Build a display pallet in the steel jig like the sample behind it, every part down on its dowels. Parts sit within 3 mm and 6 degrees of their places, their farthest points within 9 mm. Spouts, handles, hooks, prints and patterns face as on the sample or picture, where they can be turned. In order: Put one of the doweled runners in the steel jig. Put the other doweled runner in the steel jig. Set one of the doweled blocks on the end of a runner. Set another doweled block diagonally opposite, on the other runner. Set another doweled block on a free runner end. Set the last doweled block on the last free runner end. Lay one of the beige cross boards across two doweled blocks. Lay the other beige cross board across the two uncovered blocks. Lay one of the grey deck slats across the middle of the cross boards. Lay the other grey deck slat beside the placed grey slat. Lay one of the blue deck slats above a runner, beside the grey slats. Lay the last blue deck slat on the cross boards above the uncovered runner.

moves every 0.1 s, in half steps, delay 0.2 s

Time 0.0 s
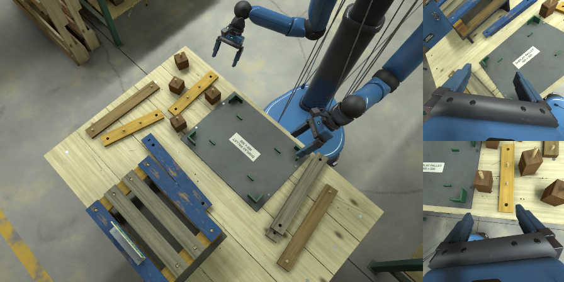C567 R510802479467579448414498551094e607770499 L572767361434569470501540592094e665762426

hold
B502499499
B506495496
B512490493
B518485490
B524481487
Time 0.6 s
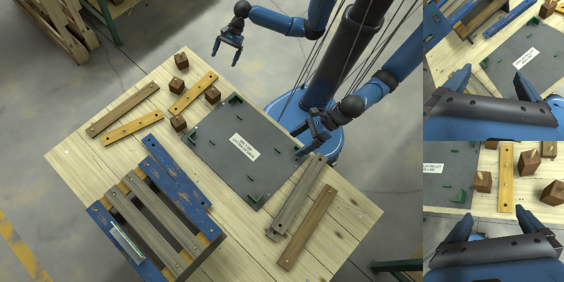C567 R508801480466579448414498552094e604770498 L569766361433569471501540592094e661762425

B528478483
B532475481
B534473480
B536471479
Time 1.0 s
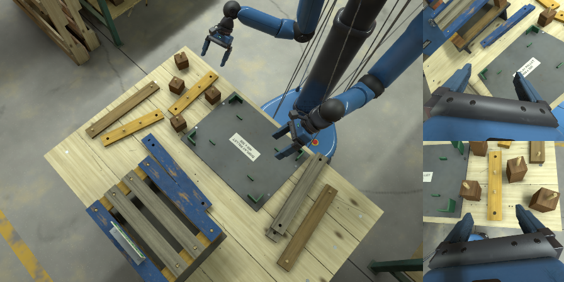C567 R495802480465579450417498555094e595770495 L551767359432569474505540591094e649762420

B536471478
B536471479
B535472480
B532474481
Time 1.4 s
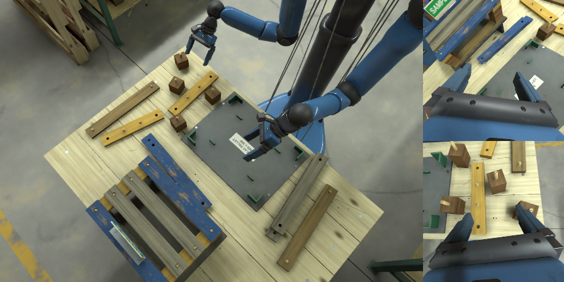C567 R476802482461579452420498560094e577770491 L524767358431569478511540591094e626762412

B529477482
B525480485
L506496502 B521484488
B515488491
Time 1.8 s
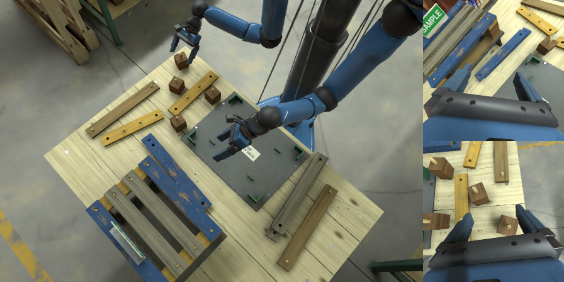C567 R457802485459579455424498565094e557770487 L497767358430569483517540590094e600762406

B509493494
hold
hold
R504496500500498502479 L508496500500500500479
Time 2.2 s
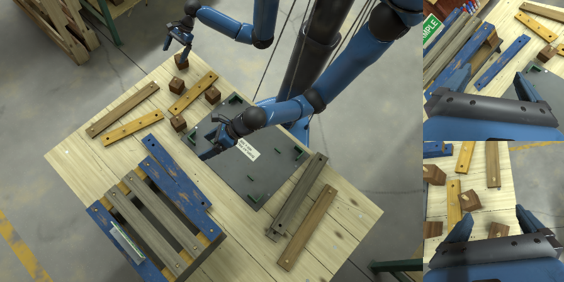C567 R452802486458579455426498567094e551770487 L489767359430569484519540590094e593762404

R498498496504494504500 L512500496496502500500
R486502488508486508500 L518508486490506498500
R469504473516470520500 L539520473478514494500
R455504461523452533500 L563526459466520491500
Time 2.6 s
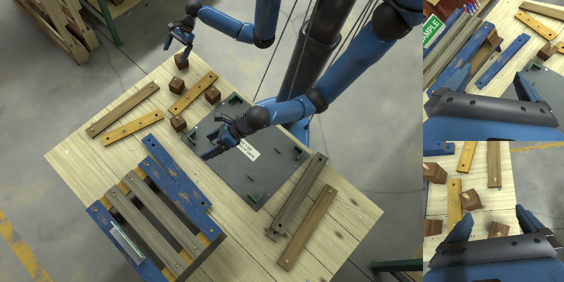C567 R452802486458579456423495564093e552770487 L492767358429569483520542589090e594762404

R447502449531438541500 L585532448458524489500
R441500443535432547500 L597536440452528487500
R437500441537430551500 L603538438450530483500
R435502441539430551500 L603538438450528479500
